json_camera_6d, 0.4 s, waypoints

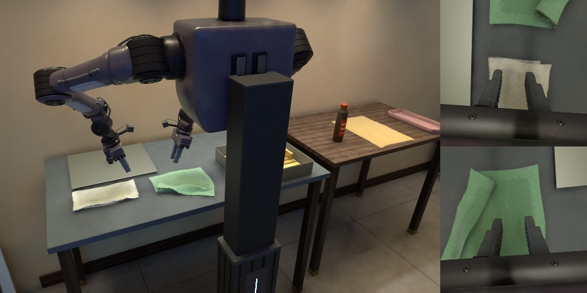R -198 51 1451, -33 90 29, -42 -42 81, 30. L -384 84 1374, 29 78 55, 41 42 -81, 30. Base. Camera 1630, 2 -89 -45
{"right": {"position": [-0.198, 0.051, 1.451], "rotation": [-0.845, -0.149, -0.513, -0.416, -0.418, 0.808], "gripper": 0.030}, "left": {"position": [-0.384, 0.084, 1.374], "rotation": [0.865, -0.460, 0.203, 0.411, 0.416, -0.811], "gripper": 0.030}, "base": [0.000, 0.000, 0.000]}

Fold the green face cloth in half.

{"right": {"position": [-0.199, 0.051, 1.451], "rotation": [-0.846, -0.148, -0.513, -0.416, -0.418, 0.807], "gripper": 0.030}, "left": {"position": [-0.386, 0.084, 1.374], "rotation": [0.864, -0.461, 0.201, 0.411, 0.416, -0.811], "gripper": 0.030}, "base": [-0.004, -0.021, 0.000]}
